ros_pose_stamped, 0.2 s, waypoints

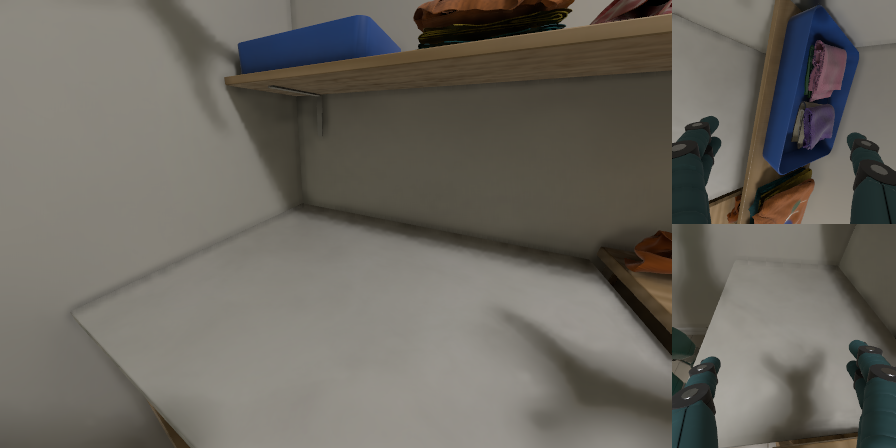R 436 -227 986, 16 80 -58, 99 -11 13, 126, tips 0 -76 146, 12 74 147, -12 74 146. L 592 360 1332, 65 8 -76, 75 11 66, 126, tips 0 75 146, 12 -74 146, -12 -74 146. Base. Head 26 24. Camera 191 40 1072, 82 40 -41, 43 -90 0
right_pose: {position: {x: 0.4357, y: -0.2267, z: 0.9864}, orientation: {x: -0.643, y: -0.613, z: -0.377, w: 0.262}}
right_gripper: {position: 0.1261}
right_thumb: {thumb_x: 0.0000, thumb_y: -0.0758, thumb_z: 0.1457}
right_index: {index_x: 0.0115, index_y: 0.0741, index_z: 0.1465}
right_middle: {middle_x: -0.0115, middle_y: 0.0739, middle_z: 0.1465}
left_pose: {position: {x: 0.5915, y: 0.3595, z: 1.3323}, orientation: {x: 0.614, y: 0.707, z: 0.261, w: 0.233}}
left_gripper: {position: 0.1261}
left_thumb: {thumb_x: 0.0000, thumb_y: 0.0752, thumb_z: 0.1458}
left_index: {index_x: 0.0115, index_y: -0.0743, index_z: 0.1464}
left_middle: {middle_x: -0.0115, middle_y: -0.0741, middle_z: 0.1463}
base: {forward: 0.0000, left: 0.0000, turn_left: 0.000}
head: {pan: 0.450, tilt: 0.421}

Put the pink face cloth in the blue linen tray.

right_pose: {position: {x: 0.4328, y: -0.2272, z: 0.9875}, orientation: {x: -0.643, y: -0.613, z: -0.377, w: 0.262}}
right_thumb: {thumb_x: 0.0000, thumb_y: -0.0748, thumb_z: 0.1457}
right_index: {index_x: 0.0115, index_y: 0.0735, index_z: 0.1469}
right_middle: {middle_x: -0.0115, middle_y: 0.0738, middle_z: 0.1469}
left_pose: {position: {x: 0.5837, y: 0.3505, z: 1.3333}, orientation: {x: 0.617, y: 0.703, z: 0.264, w: 0.236}}
left_thumb: {thumb_x: 0.0000, thumb_y: 0.0748, thumb_z: 0.1461}
left_index: {index_x: 0.0115, index_y: -0.0734, index_z: 0.1463}
left_middle: {middle_x: -0.0115, middle_y: -0.0740, middle_z: 0.1464}
